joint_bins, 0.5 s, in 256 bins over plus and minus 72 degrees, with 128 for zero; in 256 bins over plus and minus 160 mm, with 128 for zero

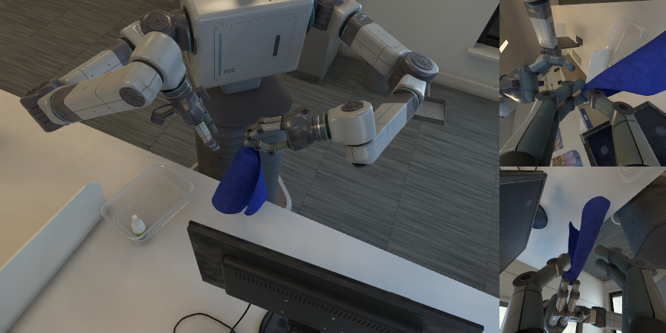R joints 79 64 -41 114 -75 101 51, 435 -219 424, 14 37 -92, -99 2 -14, 36, tips 0 -27 145, 12 26 146, -12 26 146. L joints 89 25 -78 85 -39 62 103, 469 -136 426, -39 -84 -38, 30 28 -91, 0, tips 0 8 146, 12 -5 148, -12 -2 146. Torso joints 246. Camera 1004 -353 1080, -56 23 -79, 33 94 4

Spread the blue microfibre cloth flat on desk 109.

84 184 128 144 164 59 97 72 128 128 128 128 128 128 128 128 128 149 135 115 133 116 125 169 0 128 128 128 128 128 128 128 128 128 128
